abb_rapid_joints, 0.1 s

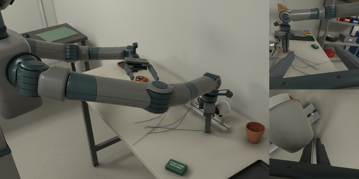R joints 72 39 -83 50 82 -77 60, 738 -461 12, 0 0 -100, -76 -64 0, 12. L joints 62 14 -67 60 -40 69 -71, 638 -127 200, -34 -93 -14, -91 29 30, 128. Torso joints 741. Camera -169 -1181 912, 50 71 -50, 79 -61 -7
T_ROB_R: MoveAbsJ [71.8,39.4,-82.6,49.6,82.0,-77.5,60.0], vmax, fine, tool0;
T_ROB_R: g_MoveTo 12.2;
T_ROB_L: MoveAbsJ [61.5,13.7,-66.8,59.7,-39.9,69.5,-70.8], vmax, fine, tool0;
T_ROB_L: g_MoveTo 128.0;
Set_torso [741.4];

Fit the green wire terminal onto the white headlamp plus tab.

T_ROB_R: MoveAbsJ [71.8,39.1,-82.8,49.3,81.7,-77.5,59.6], vmax, fine, tool0;
T_ROB_R: g_MoveTo 8.2;
T_ROB_L: MoveAbsJ [61.6,13.6,-66.8,59.5,-39.9,69.5,-70.9], vmax, fine, tool0;
